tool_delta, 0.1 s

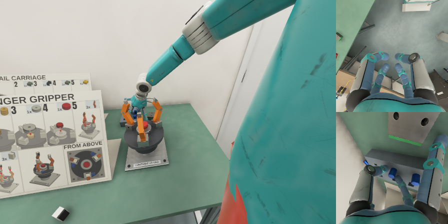R -186 353 553, -39 87 30, -59 1 -81, 22, tips 0 -18 123, 94 0 110, 0 18 123, -93 0 112. L -534 -2 -181, -2 100 -4, 99 2 11, 23, tips 0 18 123, 18 0 123, 0 -18 123, -18 0 123. Base. Head -53 33. Camera 404, 0 55 84, 100 0 0

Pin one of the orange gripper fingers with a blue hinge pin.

R500500500500500500490t500504500i502500498m500494499r497500497 L500500500500500500501t500501500i501500500m500500500r500500500 B500500500 E500500
